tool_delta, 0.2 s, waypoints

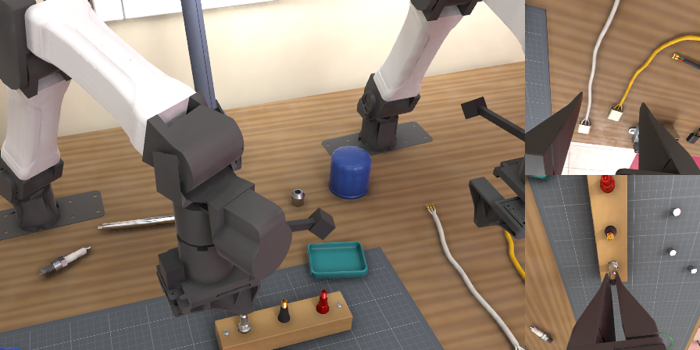R -24 574 471, -1 100 1, 41 1 -91, 9. L 314 537 590, 2 100 0, 96 -2 28, 75. Camera 647, 0 62 78, 100 1 0

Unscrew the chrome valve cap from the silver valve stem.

R500499500499499466491
